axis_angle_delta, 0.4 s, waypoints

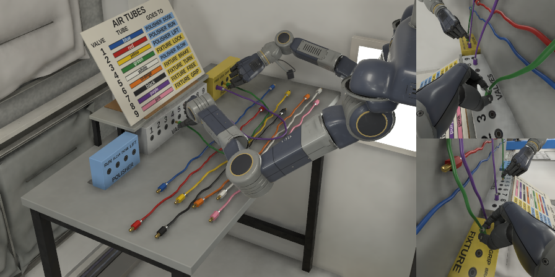R 681 -283 55, 76 1 -65, -1 100 0, 2, tips 15 35 124, 16 58 125, 7 45 63, -10 43 55, -22 42 50. L 684 34 54, 76 -3 -65, 4 100 0, 2, tips 15 -35 124, 16 -58 126, 6 -45 62, -10 -43 55, -22 -42 51. Base. Camera -170 1330 933, 44 -74 -52, -87 -50 -1

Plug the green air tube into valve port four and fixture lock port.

right position: 0.3 -0.2 -0.1; rotation: 0.05 0.89 -0.45 3.3; gripper: 0.0; thumb: 0.2 1.3 -0.5; index: 0.2 -1.3 -0.5; middle: 0.0 0.0 0.0; ring: 0.0 0.0 0.0; little: 0.0 0.0 0.0
left position: 0.4 0.0 0.1; rotation: -0.09 0.63 0.77 2.6; gripper: 0.0; thumb: 0.3 -1.5 -0.5; index: 0.2 1.4 -0.5; middle: 0.0 0.0 0.0; ring: 0.0 0.0 0.0; little: 0.0 0.0 0.0
base: 0.0 0.0 0.0
